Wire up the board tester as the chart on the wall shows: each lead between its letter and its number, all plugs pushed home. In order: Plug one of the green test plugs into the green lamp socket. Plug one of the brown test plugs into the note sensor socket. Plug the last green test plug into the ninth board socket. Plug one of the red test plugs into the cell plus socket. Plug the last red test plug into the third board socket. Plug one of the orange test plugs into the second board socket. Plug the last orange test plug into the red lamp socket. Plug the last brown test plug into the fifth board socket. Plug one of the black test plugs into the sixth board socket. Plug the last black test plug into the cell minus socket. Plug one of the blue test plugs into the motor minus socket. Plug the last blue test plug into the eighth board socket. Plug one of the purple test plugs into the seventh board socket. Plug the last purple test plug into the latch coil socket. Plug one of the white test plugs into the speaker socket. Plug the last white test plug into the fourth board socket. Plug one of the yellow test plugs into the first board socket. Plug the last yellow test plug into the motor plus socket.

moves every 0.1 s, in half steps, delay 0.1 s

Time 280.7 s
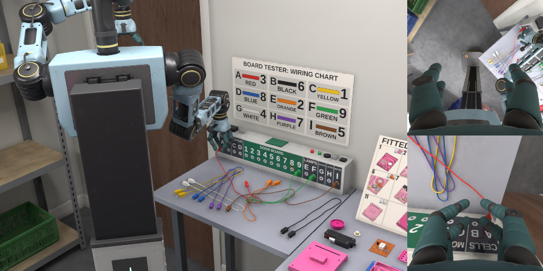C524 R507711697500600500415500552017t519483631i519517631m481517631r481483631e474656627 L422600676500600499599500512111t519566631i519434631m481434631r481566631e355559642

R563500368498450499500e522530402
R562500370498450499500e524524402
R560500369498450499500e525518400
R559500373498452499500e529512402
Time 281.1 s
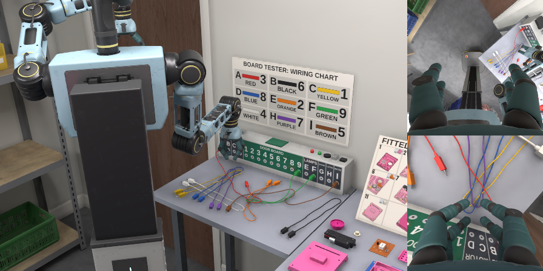C524 R517711675501600501403500525017t519483631i519517631m481517631r481484631e477662609 L422600676500600500599500512111t519566631i519434631m481434631r481566631e355559642

R553504383497456501500e528504410
R543506403498464499500
R529508434500476500500
R517506460500486500500
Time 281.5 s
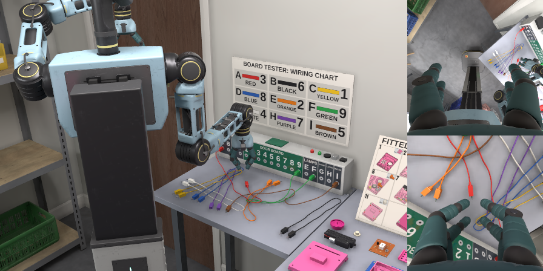C524 R527711655500600500400500499017t519483631i519517631m481517631r481484631e482663593 L422600676500600500599500512111t519566631i519434631m481434631r481566631e355559642

R507504481
hold
hold
hold
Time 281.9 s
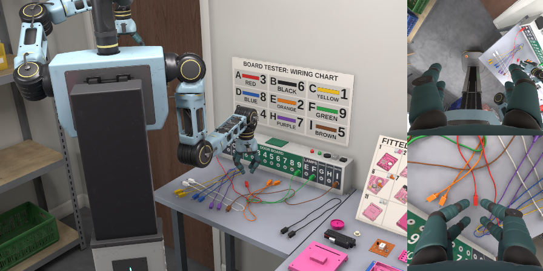C524 R529713650500600500400500493017t519483631i519517631m481517631r481484631e483663589 L422600676500600500599500512111t519566631i519434631m481434631r481566631e355559642

R498506493
R500516489
R499534480
R498550476
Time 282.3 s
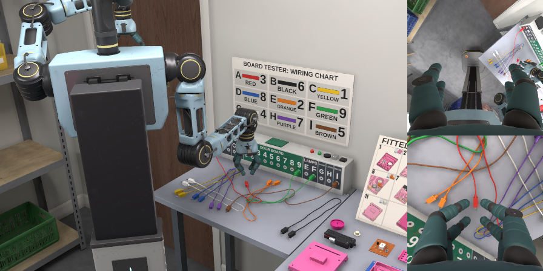C524 R529714649500600500400500493017t519483631i519517631m481517631r481484631e483663589 L422600676500600500599500512111t519566631i519434631m481434631r481566631e355559642

R498560476500498500500
R499562480
R498552489e495500502
R498540495
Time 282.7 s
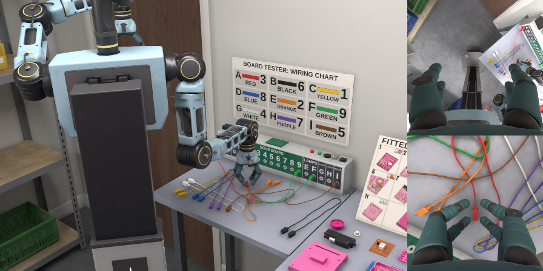C524 R530725646500600500400500492017t519483631i519517631m481517631r481484631e482663586 L422600676500600500599500512111t519566631i519434631m481434631r481566631e355559642

R499526497
R498514499
hold
hold
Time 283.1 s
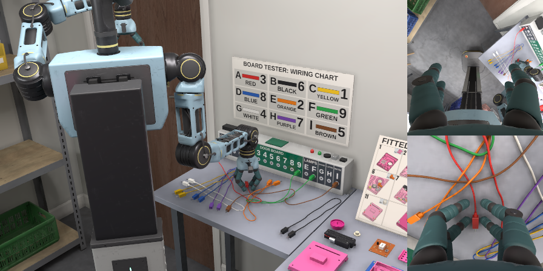C524 R530729646500600500400500492017t519483631i519517631m481517631r481484631e482663587 L422600676500600500599500512111t519566631i519434631m481434631r481566631e355559642

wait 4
R501500498
hold
hold
hold
Rt500505500i500495500m500496500r500504500
R498498499
Rt500505500i500495500r500504500
Rt500505500i500495500m500496500r500504500
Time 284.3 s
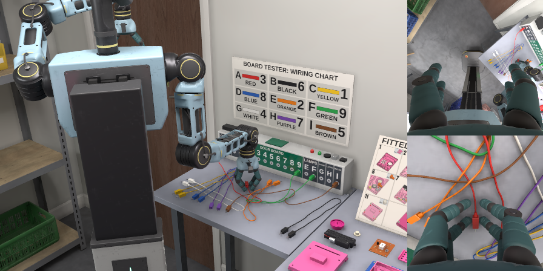C524 R530729646500600500400500492011t519487631i519514631m481514631r481486631e482663587 L422600676500600500599500512111t519566631i519434631m481434631r481566631e355559642

Rt500505500i500495500m500496500r500505500
R499498497t500505500i500495500m500501500r500499500
Rt500505500i500495500m500501500r500499500
Rt500505500i500495500
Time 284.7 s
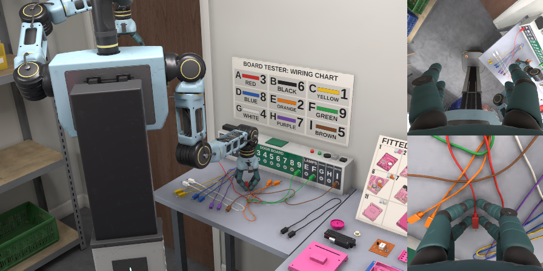C524 R530729646500600500400500492000t519492631i519509631m481513631r481487632e482663587 L422600676500600500599500512111t519566631i519434631m481434631r481566631e355559642

Rt500506500i500494500
Rt500506499i500493499
Rt500503498i500495498m500498499r500502499
Rt500515492i500479489m500481492r500519492
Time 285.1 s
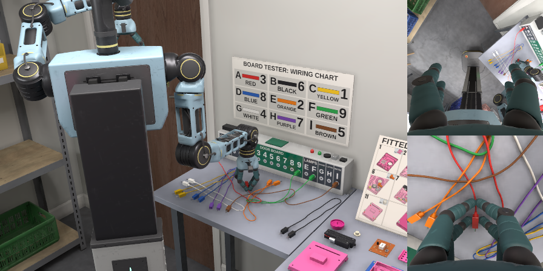C524 R530729646500600500400500492000t519494633i519508633m481514631r481487631e482663587 L422600676500600500599500512111t519566631i519434631m481434631r481566631e355559642

Rt500525484i500465475m500467480r500534480
Rt500531478i500457463m500459470r500541469
hold
Ri500458464r500539470
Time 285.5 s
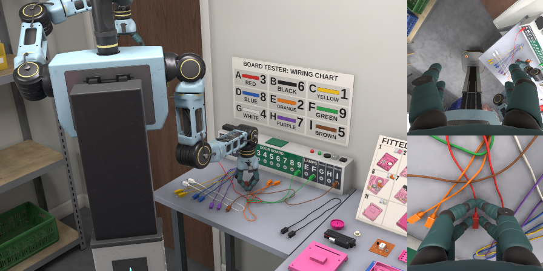C524 R530729646500600500400500492000t519497631i519506632m481512630r481490630e482663587 L422600676500600500599500512111t519566631i519434631m481434631r481566631e355559642

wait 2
R499492497
R499482497
R498456499500502500500
R499432502
R500414511500510500500
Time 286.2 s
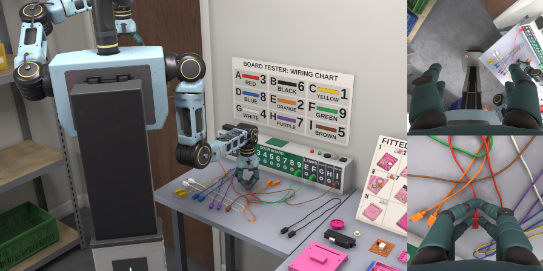C524 R530726646500600500400500492000t519497631i519506632m481511630r481490630e482663586 L422600676500600500599500512111t519566631i519434631m481434631r481566631e355559642

R504410523500520500500e503504531
R507428543500538500500e503506561
R511450562499552502500e503506582
R513474578499564502500e504502598
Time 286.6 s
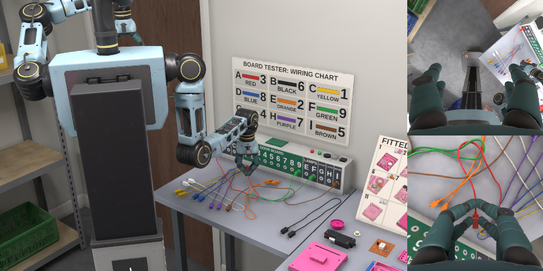C524 R530712649500600500400500503000t519497631i519506632m481511630r481490630e482663590 L422600676500600500599500512111t519566631i519434631m481434631r481566631e355559642

R515488585500570500500
R515496585500570500500
R514500580501566498500
R510510564501554498500
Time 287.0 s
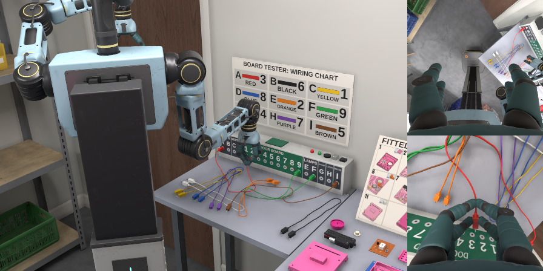C524 R533709663499600500409500541000t519497631i519506632m481511630r481490630e483663606 L422600676500600500599500512111t519566631i519434631m481434631r481566631e355559642

R506522545501540498500
R503536525501522498500
R502544511
R502538505
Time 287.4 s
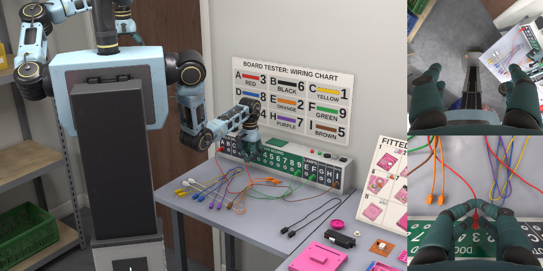C524 R535713673500600499423500564000t519497631i519506632m481511630r481490630e484661616 L422600676500600500599500512111t519566631i519434631m481434631r481566631e355559642

R501526503
hold
hold
hold
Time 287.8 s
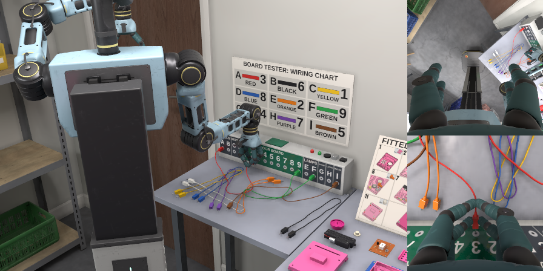C524 R535719674500600499424500564000t519497631i519506632m481511630r481490630e485661617 L422600676500600500599500512111t519566631i519434631m481434631r481566631e355559642

hold
hold
hold
hold
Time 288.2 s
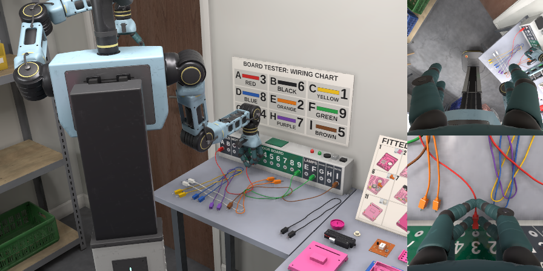C524 R535719674500600500423500564000t519497631i519506632m481511630r481490630e484661616 L422600676500600500599500512111t519566631i519434631m481434631r481566631e355559642

R502498501502498501500
R503498503
R506498507
R505498508
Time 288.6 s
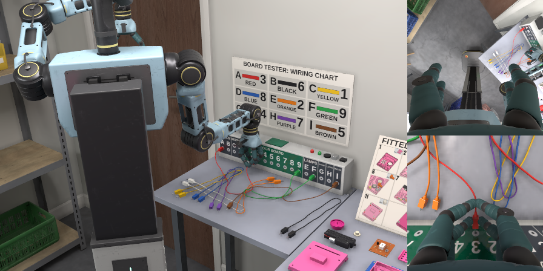C524 R536719674500600500423500564000t519497631i519506632m481511630r481490630e485661617 L422600676500600500599500512111t519566631i519434631m481434631r481566631e355559642

R507498509
R507498509
R509498510
R512498513
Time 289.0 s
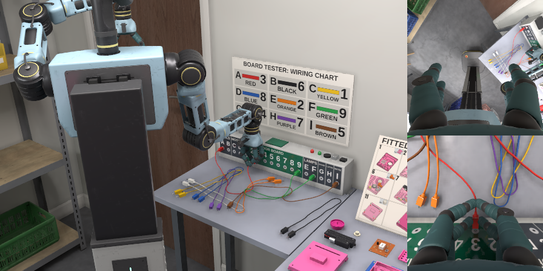C524 R537719676500600500423500564000t519497631i519506632m481511630r481490630e486660618 L422600676500600500599500512111t519566631i519434631m481434631r481566631e355559642

R515496516
R514498518
R516498519
hold
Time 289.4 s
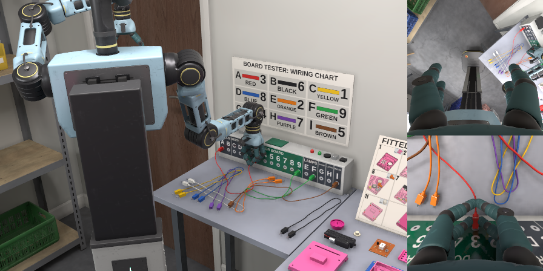C524 R538718677499600500423500564000t519497631i519506632m481511630r481490630e488659620 L422600676500600500599500512111t519566631i519434631m481434631r481566631e355559642

hold
R511498511
hold
hold
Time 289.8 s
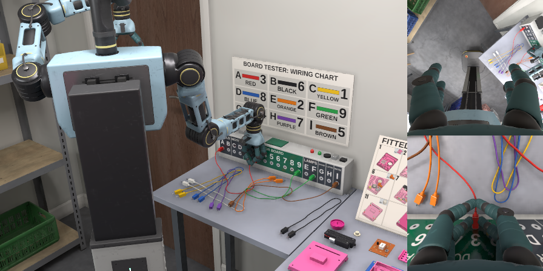C524 R539719678499600499423500564000t519497631i519506632m481511630r481490630e490659621 L422600675500600500599500512111t519566631i519434631m481434631r481566631e355559642

R508498507t500528480i500459465m500461471
R505498504t500519487i500468476m500469480r500530480
R502498501t500501496i500490492m500488494r500511494
R499498497t500488500i500508499m500503500r500495500
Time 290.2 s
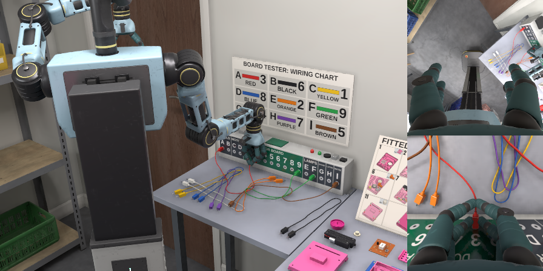C524 R539719678499600500423500564000t519497631i519506632m481511630r481490630e489659621 L422600676500600500599500512111t519566631i519434631m481434631r481566631e355559642

R497498497t499487501i500512500m500505501r500494501
R496496494m500506501r500494501
R495492492t500496501i500506501
R495482492m500502500r500498500e490500503
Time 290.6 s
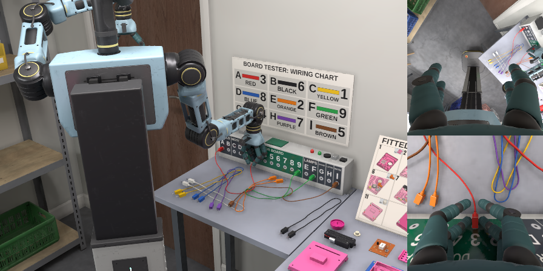C524 R539719678500600500423500564015t518484631i519515631m481515631r481485631e488659620 L423600677500600500599500512111t519566631i519434631m481434631r481566631e355559642

R493468489500502500500r500500499
R497456486500506500500m500499500r500501500
R507460471500516500500
R520474454500530500500
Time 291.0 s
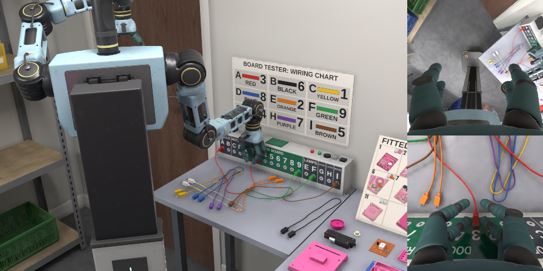C524 R538714677500600501424500565017t519483631i519517631m481517631r481483631e486660619 L422600676500600500599500512111t519566631i519434631m481434631r481566631e355559642

R536488434500548500500
R549494422498560499500
R557498423497564501500
R555498435498558499500
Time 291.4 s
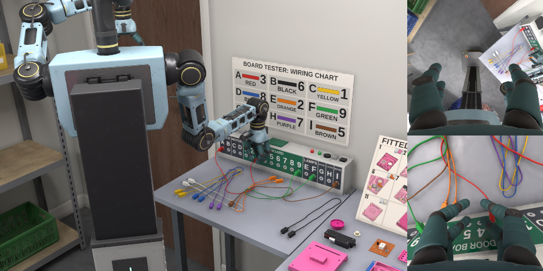C524 R543711667500600501441499581017t519483631i519517631m481517631r481484631e485661617 L422600676500600500599500512111t519566631i519434631m481434631r481566631e355559642

R542498458500540500500
R524498475500524500500
R511498489
hold
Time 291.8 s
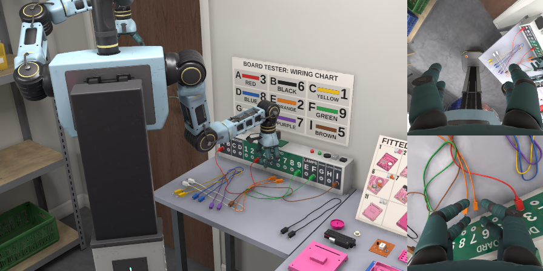C524 R551711659500600501465499594017t519483631i519517631m481517631r481484631e487661616 L422600676500600500599500512111t519566631i519434631m481434631r481566631e355559642

hold
R499498497
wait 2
R498506499500498500500
R498518499501494498500
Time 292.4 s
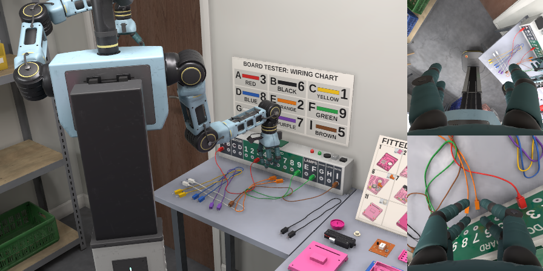C524 R552711658499600500467500594017t519483631i519517631m481517631r481484631e488661616 L422600676500600500599500512111t519566631i519434631m481434631r481566631e355559642

R497538501499488497500e500500500
R497554503499482497500
R496566505500484500500
R497568503500488500500
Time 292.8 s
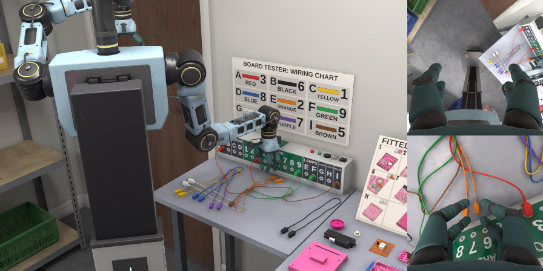C524 R552718659500600500460501592017t519483631i519517631m481517631r481484631e488661616 L422600676500600500599500512111t519566631i519434631m481434631r481566631e355559642

R496558500
R496544499501496498500
R497526497
R499514497
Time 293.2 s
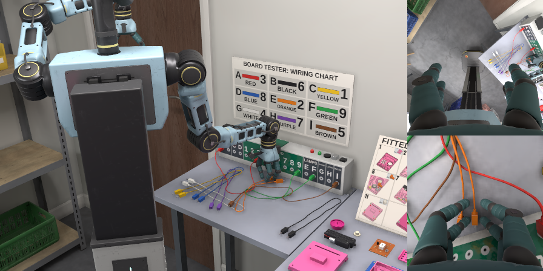C524 R551728660500600499456501590017t519483631i519517631m481517631r481484631e490661615 L422600676500600500599500512111t519566631i519434631m481434631r481566631e355559642

hold
hold
hold
R499498497t500504500i500496500m500496500r500504500
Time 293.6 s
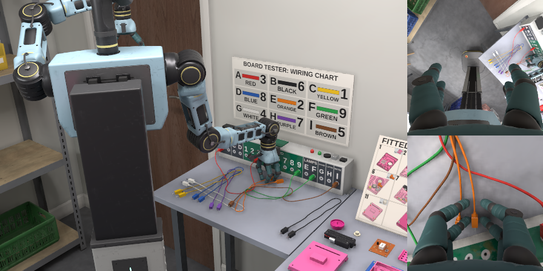C524 R551729659500600500456500590017t519483631i519517631m481516631r481484631e490661615 L422600676500600500599500512111t519566631i519434631m481434631r481566631e355559642

Rt500505500i500495500m500495500r500505500
R499496497t500505500i500495500m500495500r500506500
Rt500506500i500495500m500495500r500506500
Rt500505500i500495500m500499500r500500499
R498498499t500506500i500495500r500500499
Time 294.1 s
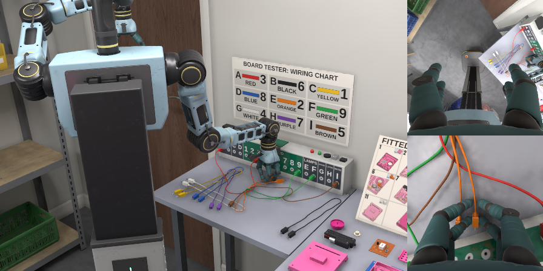C524 R551729659501600500456500590006t519489631i519512631m481513632r481488632e490661615 L422600676500600500599500512111t519566631i519434631m481434631r481566631e355559642

Rt500506500i500495500
Rt500506500i500494500
Rt500507499i500493499
Rt500509496i500489495m500490496r500509497
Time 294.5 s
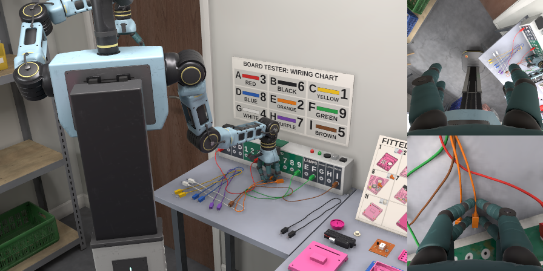C524 R551729659501600500456501590000t519493633i519509632m481513632r481487631e490661615 L422600676500600500599500512111t519566631i519434631m481434631r481566631e355559642

Rt500520489i500472484m500472486r500526487
Rt500529480i500460469m500460473r500538474
Rt500532477i500457464m500458468r500541469
Ri500459465
